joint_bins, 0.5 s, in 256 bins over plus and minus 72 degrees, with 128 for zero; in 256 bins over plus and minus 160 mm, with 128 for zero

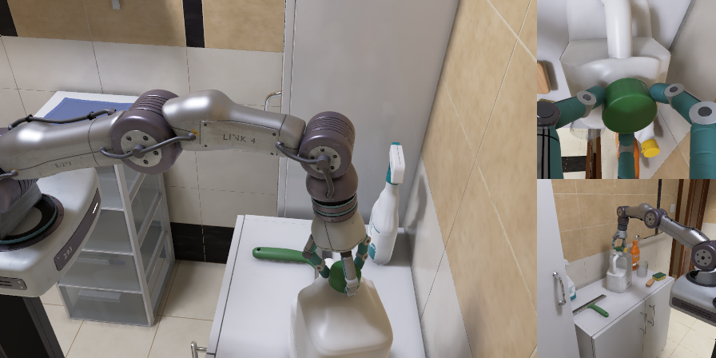R joints 7 61 33 74 8, 603 -62 281, 20 -2 -98, 95 -24 20, 42, tips 0 -26 122, 25 15 124, -24 14 123. Torso joints 721. Camera 532 -557 835, -7 79 -61, 99 10 2

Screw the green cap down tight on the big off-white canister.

128 129 126 130 224 59 128 128 128 128 128 128 128 128 128 128
